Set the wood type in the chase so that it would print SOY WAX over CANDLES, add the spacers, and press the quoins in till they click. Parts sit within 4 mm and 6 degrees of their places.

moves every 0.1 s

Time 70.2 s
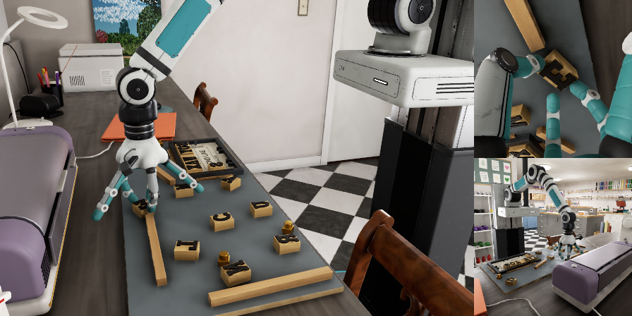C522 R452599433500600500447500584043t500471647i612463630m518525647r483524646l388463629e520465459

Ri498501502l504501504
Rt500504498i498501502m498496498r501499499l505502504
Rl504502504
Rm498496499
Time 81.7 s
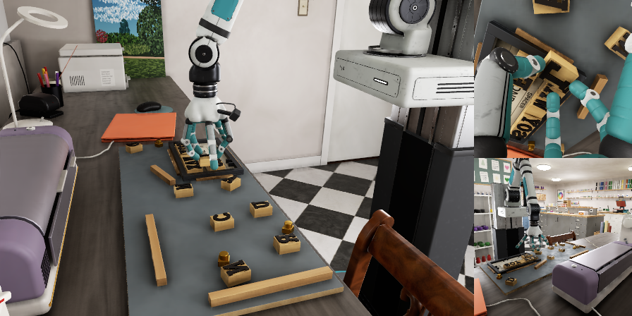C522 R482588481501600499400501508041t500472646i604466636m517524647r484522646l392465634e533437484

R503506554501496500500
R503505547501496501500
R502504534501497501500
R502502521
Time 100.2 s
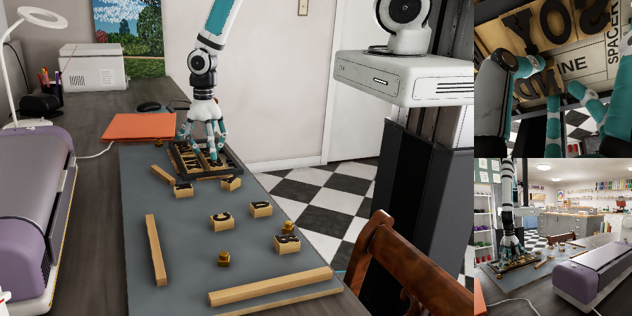C522 R477598516501600498582500557043t500471647i609465633m516523646r482526648l396467637e527447505

Rt500497500m502503500r498502500
Rt500496500r498502500
Ri502499498r499501499l496498497
R501498500i503499497r500499499l495498495
R501491500t500497500m501501501r500500499l495498496
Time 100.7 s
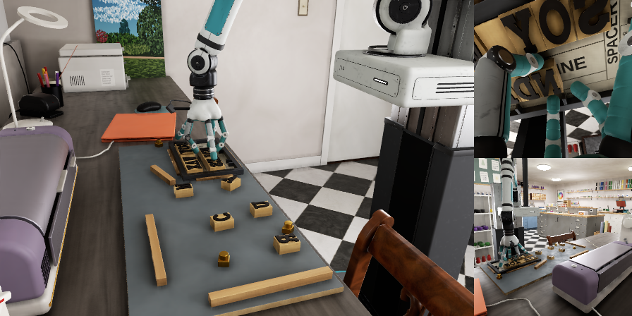C522 R478598516501600498582500557048t500469647i609464633m518526646r481527647l393466635e527447505

R501484499t500496500
R504484492t500498499l497499498
R508488484i504499496m501501500l498499498
R512489473500500501500t500501500
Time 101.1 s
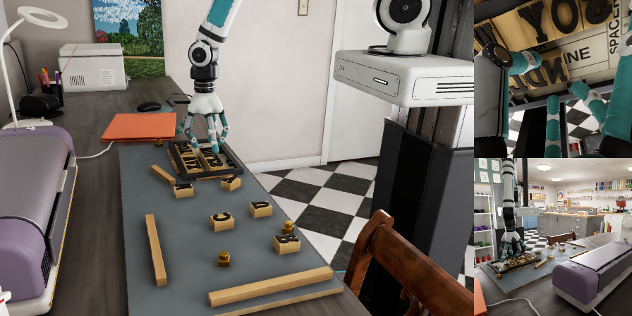C522 R479592513501600498582501557051t500466646i609464633m519527647r481527646l390464632e530442503

R516489465501500501500l498499498
R518491458501501501500l497499497
R519495455
R520499454501500501500
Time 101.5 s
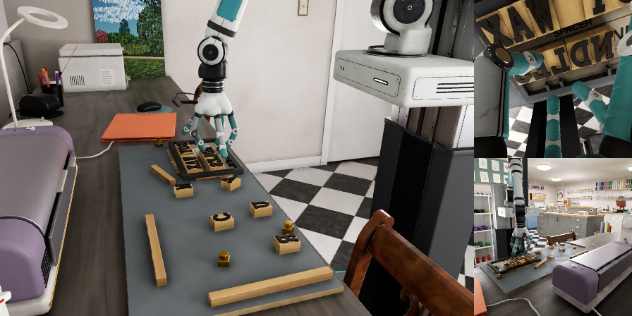C522 R486589495499600499583501556051t500466647i609464633m519527647r480528646l389464631e534436492

R520502454501500501500
R520504454
R520506455500501500500
R518508459500501501500
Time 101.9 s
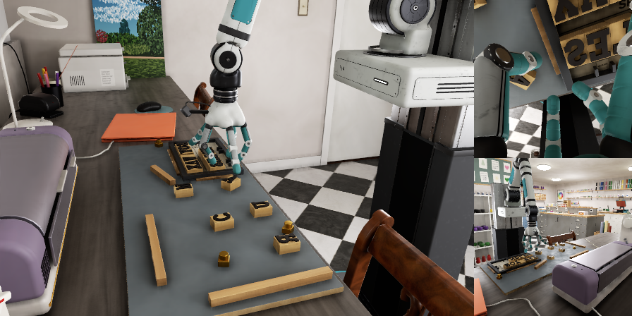C522 R494591475498600501583501556051t500466647i609464633m519527647r480528646l389464631e536435480

R516508465
R512505475500500500500
R508503484500500500500
R504501493
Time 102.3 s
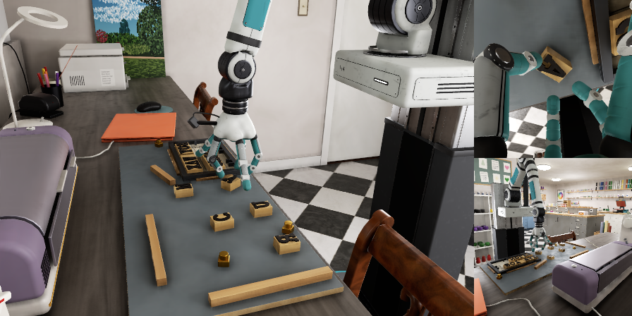C522 R499593463497600502583501556051t500466647i609464633m519527647r480528646l389464631e536436472

R502500499
hold
hold
hold
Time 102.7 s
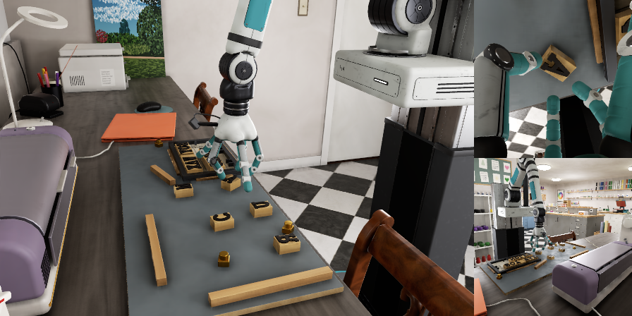C522 R499594463497600502583501556051t500466647i609464633m519527647r480528646l389464631e536436471

hold
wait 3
R500506502
R500512502t500502500m499498500r500499500
R500512502t500505500m497496500r502496500
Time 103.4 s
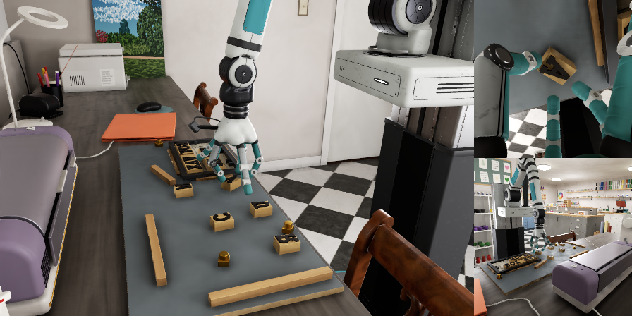C522 R499596463498600502583501556051t500467647i609464633m519527647r480528646l389464631e534438471

R500507501500500501500t500505500m497496500
R501503501t500505500m497496500r503496500
Rt500501500m500499500r501500500l499499498
Rt500502499i502499498m499498499r501499500l500500499
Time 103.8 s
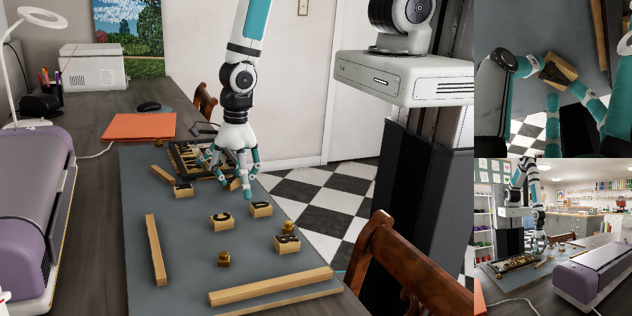C522 R499599463497600502583501556043t500471647i609464633m517524647r483524646l389464631e533439471

Rt500504498i501500499m498497498r501498499l501500501
Ri500500499m498497499
R500494501t500503499i500501500l499500500
R501488501i501500499
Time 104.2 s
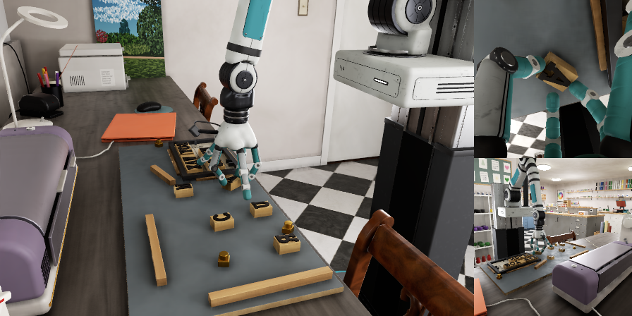C522 R499598463497600502583501556041t500472646i606465635m517524647r484522646l391464633e533439471

R501481501m498496499l501500501
R501479502500499500500l502501502
R498482507500493500500
R495488514500485500500l501500500
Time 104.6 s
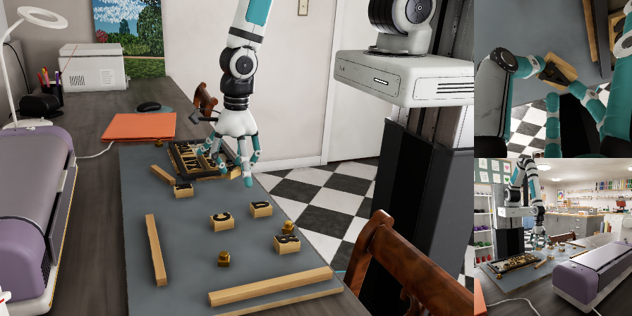C522 R499590464497600502581502559041t500472646i606466636m517524647r484522646l392465634e539433473

R492491523500474500500
R490491530500467500500
R489492533500464500500
R489493533501463500500
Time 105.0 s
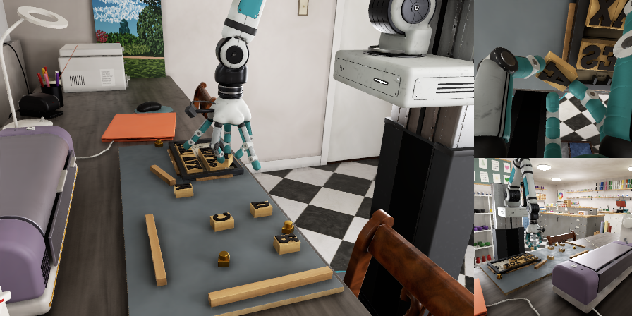C522 R495587476496600500547502588041t500472646i606466636m517524647r484522646l396466637e539431481

R489494532501462500500
R489496532500462500500
R488498532500463500500
R488500533500462500500
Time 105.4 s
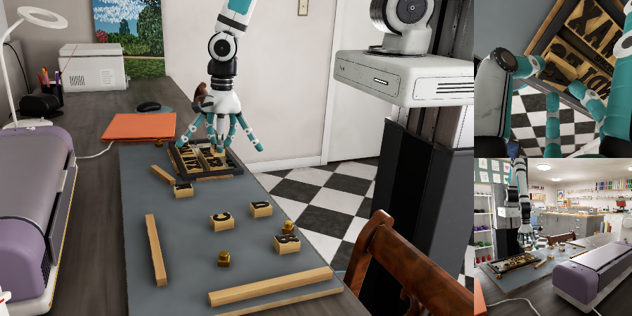C522 R489585489497600498493501600041t500472646i606466636m517524647r484522646l396466637e538432489

R489501533501461500500
R489502534501461500500
R488503535500459500500
R487505536500457501500
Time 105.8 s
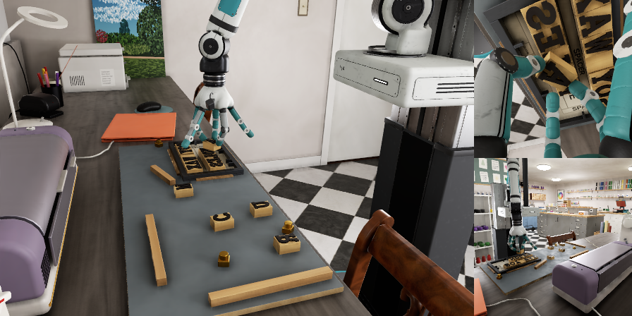C522 R484586504498600497438502579041t500472646i606466636m517524647r484522646l396466637e535435498

R486506537500456501500
R487506536501457500500
R488506533501461500500
R490505528501467500500
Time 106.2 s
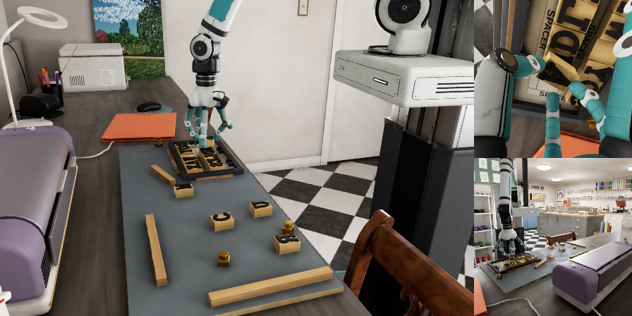C522 R478589519500600496404501527041t500472646i606466636m517524647r484522646l396466637e532441506

R493504520500475500500
R496502512500484500500
R499500506
hold
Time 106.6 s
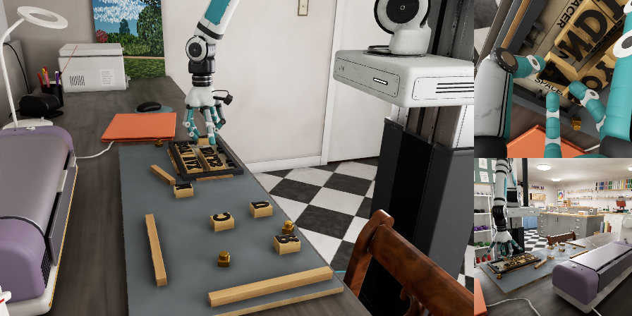C522 R476591526501600496400501501041t500472646i606466636m517524647r484522646l396466637e530444510

R501499500501500501500
hold
R501499499500500500500
hold
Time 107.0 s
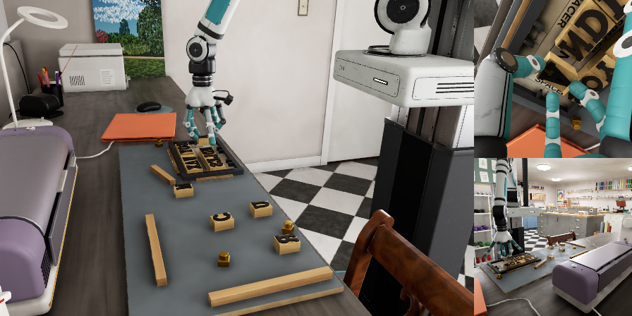C522 R476591525501600497400501501041t500472646i606466636m517524647r484522646l396466637e530444509

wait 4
R501499499
hold
hold
R500507498500499500500
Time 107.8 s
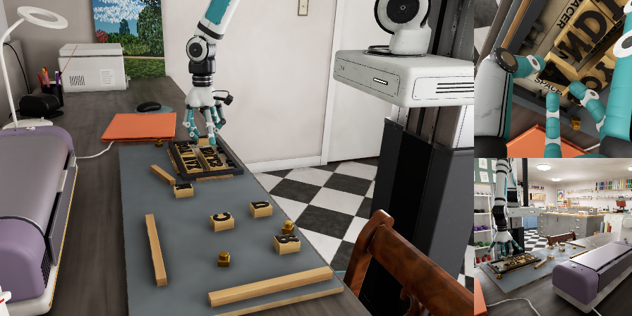C522 R476591525501600497400501501041t500472646i606466636m517524647r484522646l396466637e530444509

R499514497
R499515497
R500511498t500502500i502499498m499497499l496499497
R502507498t500501500i501500499m500499500l499500499
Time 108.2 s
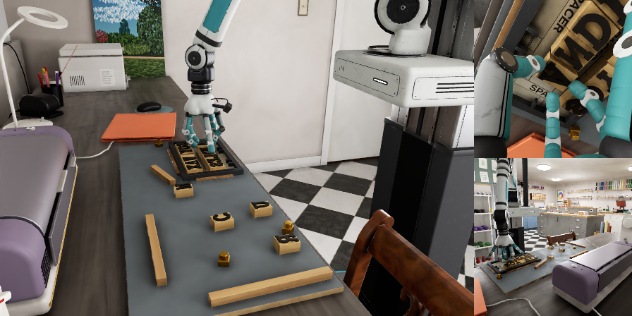C522 R475597524501600497400501501041t500472647i605466636m517524647r484522646l396466637e527448510

Rt500499500i501500500m500501500l500500501
R501500499r499501500l501500501
Rm501501500l502500501
Rt500499500m501501500r499502500l501500500
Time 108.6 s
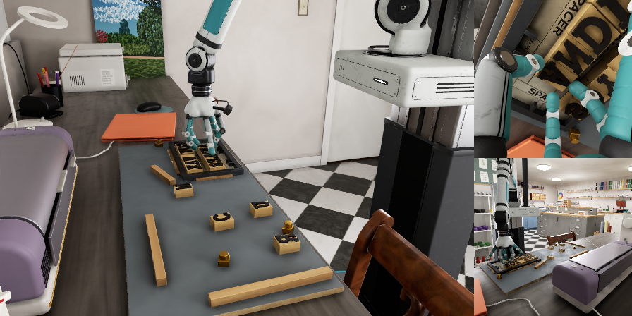C522 R476598523501600497400501501042t500470647i605466636m516525647r483522646l396466637e527449509

Rt500497500m503503500r498503500
Rr499502500
Rm503504500r499501500l498500499
R501498500m503504501l498499499
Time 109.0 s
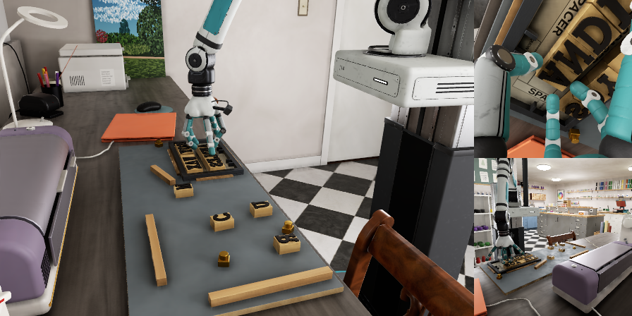C522 R476598524501600497400501501047t500468647i606466635m518525646r482525646l396466637e527449509

R501492500m504505501
R501486499l501500501
R503486491500498500500i501499499m501501500r499501500l499500499
R505490480500496500500t500499500i504498496m499499500r499502501l496499497
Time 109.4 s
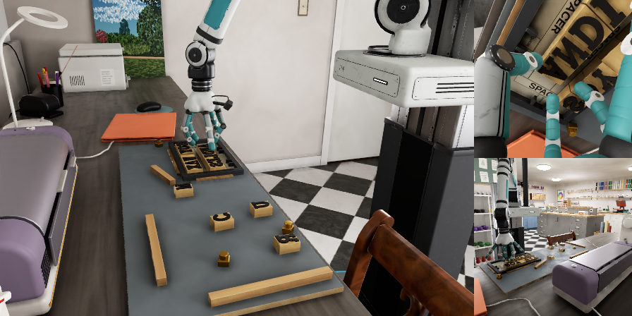C522 R476593522501600497400501499051t500468647i606466635m521530647r482525646l395465636e529445508

R507491466500493500500i505498495m499498500l495499496
R509491454500491500500i505498495l496499497
R510491446500490501500i504499497m499498500l496499496
R512492442500489500500i503499498l496499496
